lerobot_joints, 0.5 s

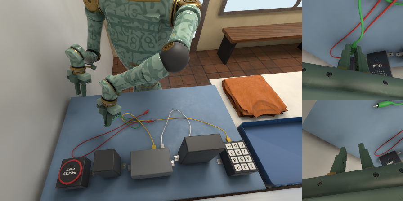R joints 18 15 -22 126 66 -142 84, 430 -185 126, 42 0 -91, 1 100 1, 28. L joints 97 12 -123 93 78 -61 100, 512 26 89, 40 -9 -91, 23 97 1, 11. Torso joints 403. Base. Camera 724 363 709, -54 -25 -80, -39 92 -2
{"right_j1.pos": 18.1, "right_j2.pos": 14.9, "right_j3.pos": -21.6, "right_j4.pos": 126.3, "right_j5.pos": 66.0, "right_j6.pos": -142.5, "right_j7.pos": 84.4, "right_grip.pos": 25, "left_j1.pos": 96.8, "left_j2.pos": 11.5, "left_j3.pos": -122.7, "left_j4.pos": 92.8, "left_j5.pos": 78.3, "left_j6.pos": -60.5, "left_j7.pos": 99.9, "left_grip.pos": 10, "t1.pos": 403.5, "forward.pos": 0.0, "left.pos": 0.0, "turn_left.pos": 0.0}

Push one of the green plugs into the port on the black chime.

{"right_j1.pos": 18.1, "right_j2.pos": 14.8, "right_j3.pos": -21.6, "right_j4.pos": 126.4, "right_j5.pos": 66.1, "right_j6.pos": -142.7, "right_j7.pos": 84.5, "right_grip.pos": 25, "left_j1.pos": 96.8, "left_j2.pos": 11.7, "left_j3.pos": -124.0, "left_j4.pos": 87.2, "left_j5.pos": 82.3, "left_j6.pos": -66.8, "left_j7.pos": 116.0, "left_grip.pos": 0, "t1.pos": 403.0, "forward.pos": 0.0, "left.pos": 0.0, "turn_left.pos": 0.0}
